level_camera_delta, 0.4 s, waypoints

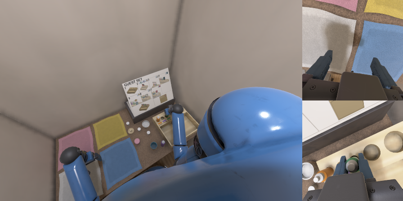R 141 755 490, -12 87 48, 97 0 25, 29. L -376 764 109, 0 100 0, 87 0 50, 94. Base. Camera 890, 0 78 63, 100 0 0

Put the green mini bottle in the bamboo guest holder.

R498507501500500500493 L500500499 B500500500
